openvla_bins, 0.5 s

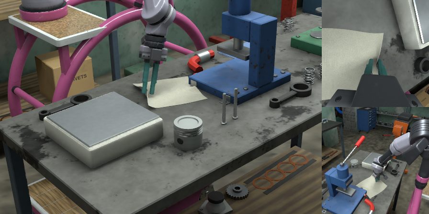R -40 -54 1703, -14 98 15, -95 -9 -30, 14. Camera 756, -3 -89 -46

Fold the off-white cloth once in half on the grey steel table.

132 122 124 127 131 123 0
